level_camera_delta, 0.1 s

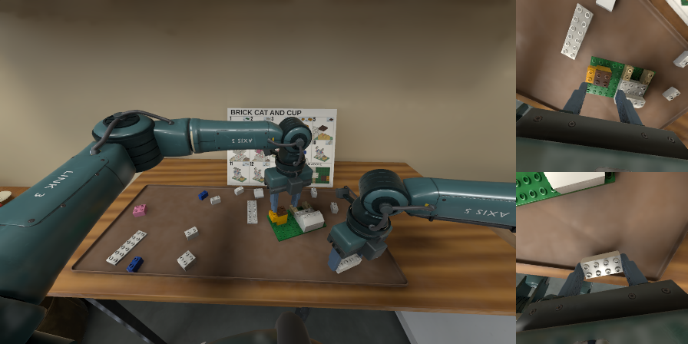R 206 398 216, 1 100 1, 94 -1 35, 63. L 74 351 345, 0 100 1, 95 0 32, 52. Base. Camera 442, 0 57 82, 100 0 0

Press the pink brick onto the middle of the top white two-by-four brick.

R486477537500500500490 L437501506499500501491
